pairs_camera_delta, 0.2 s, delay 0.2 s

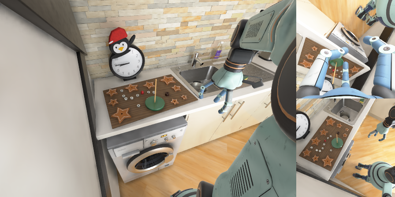R 283 8 509, 0 74 68, -87 33 -36, 59, tips 0 -1 143, 47 27 147, -49 28 148. Base. Camera 1539, 0 -74 -68

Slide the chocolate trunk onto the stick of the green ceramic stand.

position x=-12 y=+11 z=-12 rotation rx=+0.1 ry=-0.4 rz=-0.3 grip=-5 thumb thumb_x=+0 thumb_y=+1 thumb_z=+0 index index_x=-2 index_y=-1 index_z=+0 middle middle_x=+5 middle_y=-3 middle_z=-2 | base forward=+10 left=-15 turn_left=-0.5
